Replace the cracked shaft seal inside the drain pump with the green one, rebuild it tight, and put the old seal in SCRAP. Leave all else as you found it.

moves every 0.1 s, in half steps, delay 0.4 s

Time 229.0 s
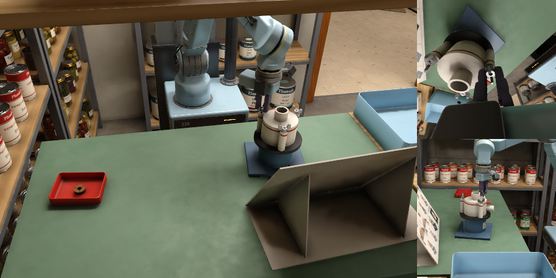C538 R538642465500600500420500560014e499573535

hold
hold
hold
hold
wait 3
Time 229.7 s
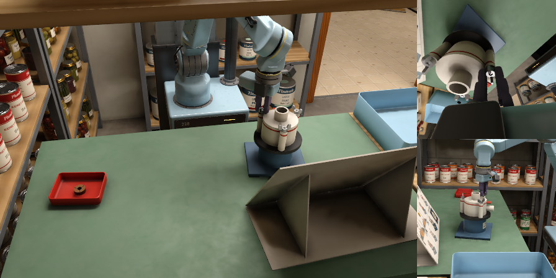C538 R539643465500600500420500560014e499573534

R500500498
R502502494
R493502488
R475500485
R462500498
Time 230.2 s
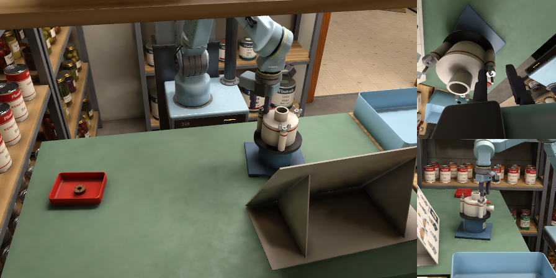C538 R539643465500600500420500560032e499573534

R463500522
R482498539
R508498546
R534500532
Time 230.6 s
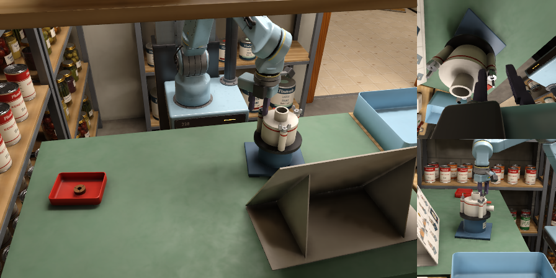C538 R534643463500600500420500559032e498573534

R549500512
R541500482
R520500461
R494500454
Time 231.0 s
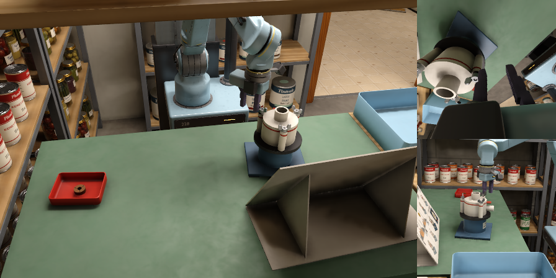C538 R534643470500600499420500560032e497570540

R464502462
R453500488
R459500518
R480500541
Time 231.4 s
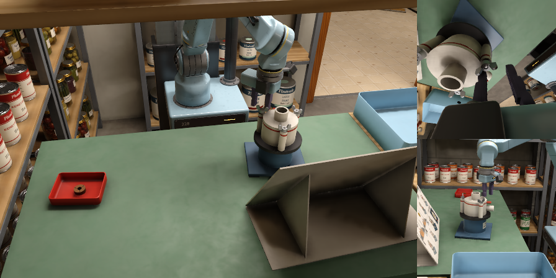C538 R540643466500600500420500560032e500573534

R510500546
R534498532
R547498510
R539500482
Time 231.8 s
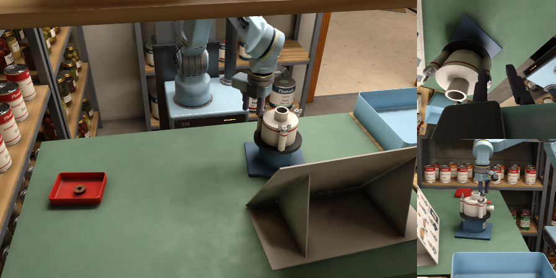C538 R532643467500600499420501560032e496571538

R520502459e508524460
R494500454
R464502464
R455500490
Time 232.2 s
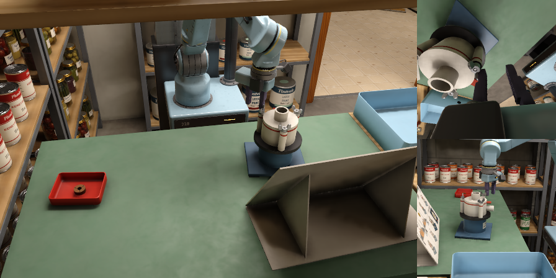C538 R538643470500600500420500560032e499571538

R459500518
R476500541
R508498548
R534500532
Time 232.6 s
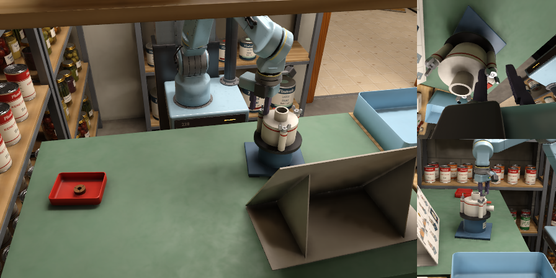C538 R536643463501600500420501559032e497573534

R547500510
R539500480
R518500459
R492500454
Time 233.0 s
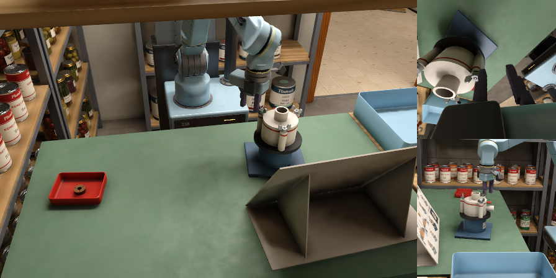C538 R534643470500600500420501560032e496570540

R464502464
R453500488
R459500518
R478500541
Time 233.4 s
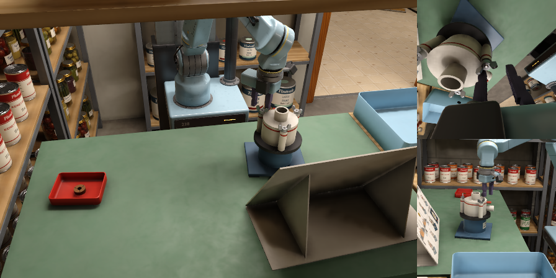C538 R540643466500600500420500560032e499573534

R510500546
R534500532
R547498510
R537500482
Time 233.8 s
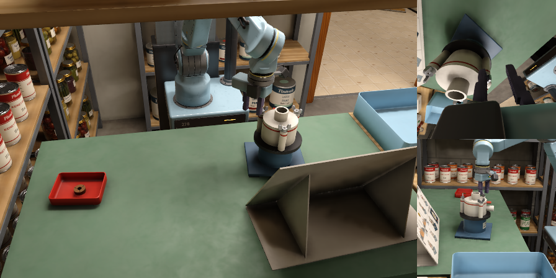C538 R532643466500600500420501560032e496571538

R516500461
R498500458
R486502467
R489504489500500500493
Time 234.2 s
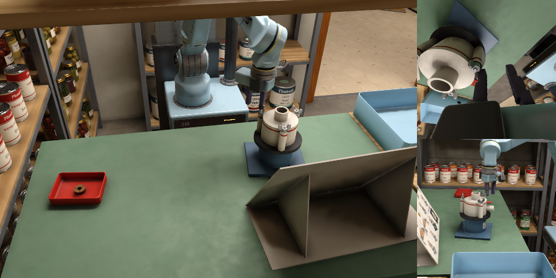C538 R538643470500600500420500560032e499571538

R498504504
R500504508500500500471
hold
R500500502
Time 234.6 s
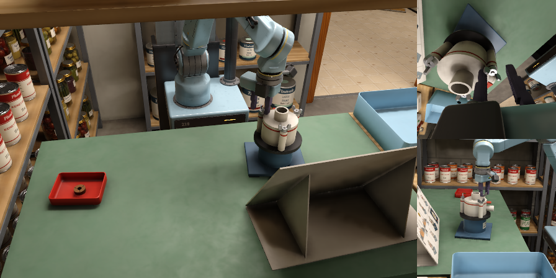C538 R539643464500600500420500560032e499574533

R500500502
hold
hold
R498500500500542500500
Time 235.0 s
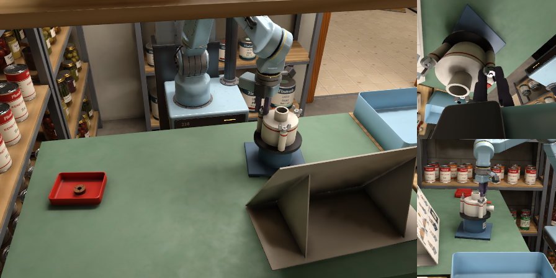C538 R538644465500600500420500559014e499573534

R496500498500584500500
R496500500500600500500
R496500500498600500500e508496508
R496500500498600500500
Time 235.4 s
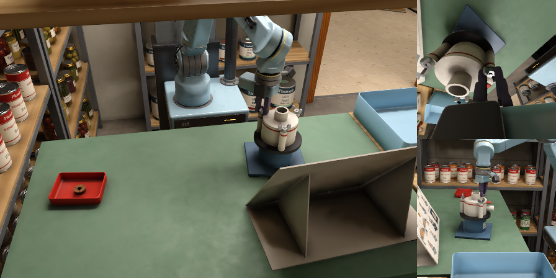C538 R538644465500600500422500562013e500573534

R494500502500600500500
R496500502500600500500
R496500504500594500500
R498500502498558500500
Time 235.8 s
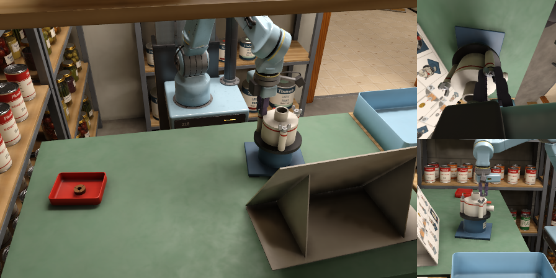C538 R537644464500600500484500599013e502573536

R500500502498524500500
R500500502
hold
R500500500500500500500
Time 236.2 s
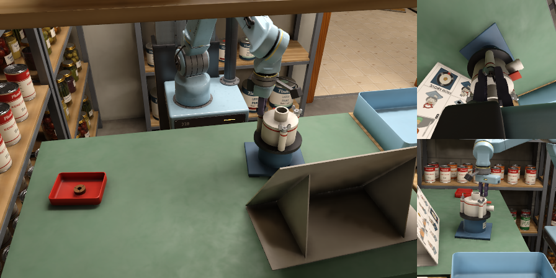C538 R536644465500600500549500587013e505572538

hold
hold
hold
R500500500500502500510
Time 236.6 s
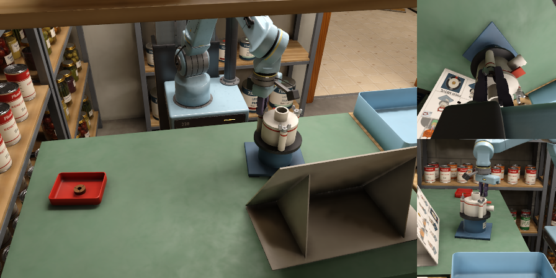C538 R536644465500600500553500585013e505572538

hold
hold
hold
hold
hold
